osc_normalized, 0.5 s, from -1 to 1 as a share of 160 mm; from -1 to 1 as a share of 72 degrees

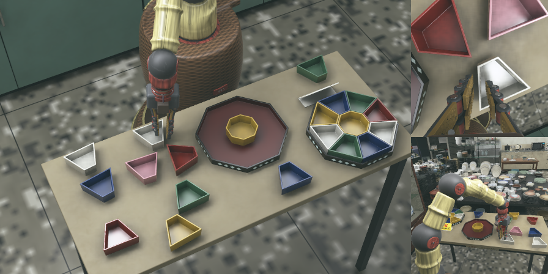R 431 -374 837, -2 -5 -100, -50 -86 6, 22. Camera 1572 -971 2439, -51 34 -79, 56 83 -1

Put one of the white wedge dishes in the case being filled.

[-0.007, 0.001, -0.021, 0.002, 0.002, 0.000, 1.00]
